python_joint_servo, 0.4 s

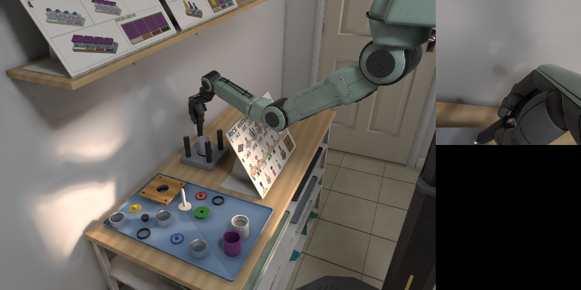R joints 8 45 59 -9 -68 15, 850 -121 152, 0 0 -100, 93 -38 0, 17, tips 19 36 149, 31 70 150, 8 73 150, -13 52 68. Torso joints 680. Base. Camera -70 902 877, 53 -66 -53, -80 -59 -6
arm.servo_j([0.142, 0.791, 1.026, -0.158, -1.191, 0.258])
arm.gripper.move(0.017)
arm.move_thumb(0.019, 0.036, 0.149)
arm.move_index(0.031, 0.070, 0.150)
arm.move_middle(0.008, 0.073, 0.150)
arm.move_ring(-0.013, 0.052, 0.068)
torso.move(0.680)
base.move(0.000, 0.000, 0.000)

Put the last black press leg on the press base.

arm.servo_j([0.130, 0.772, 1.042, -0.165, -1.192, 0.270])
arm.gripper.move(0.002)
arm.move_thumb(0.019, 0.043, 0.147)
arm.move_index(0.030, 0.067, 0.149)
arm.move_middle(0.008, 0.068, 0.148)
